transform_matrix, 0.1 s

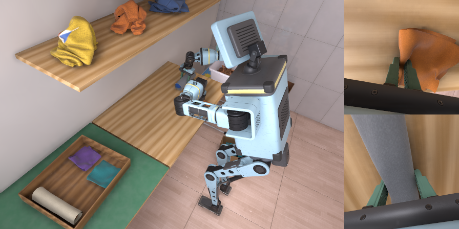R 613 -337 29, 7 0 -100, 100 0 7, 50. L 392 -127 18, -2 -10 -100, -23 -97 10, 11. Base. Camera -7 1126 1149, 31 -65 -69, -85 -51 10
right matrix: 0.000 0.998 0.067 0.613 1.000 0.001 0.000 -0.337 0.000 0.067 -0.998 0.029; gripper: 0.050
left matrix: 0.974 -0.225 -0.023 0.392 -0.227 -0.969 -0.096 -0.127 -0.001 0.099 -0.995 0.018; gripper: 0.011
base: 0.000 0.000 0.000

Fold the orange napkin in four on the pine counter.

right matrix: 0.000 0.998 0.066 0.612 1.000 0.000 0.000 -0.336 0.000 0.066 -0.998 0.040; gripper: 0.044
left matrix: 0.974 -0.225 -0.023 0.392 -0.226 -0.969 -0.097 -0.128 -0.001 0.100 -0.995 0.028; gripper: 0.006
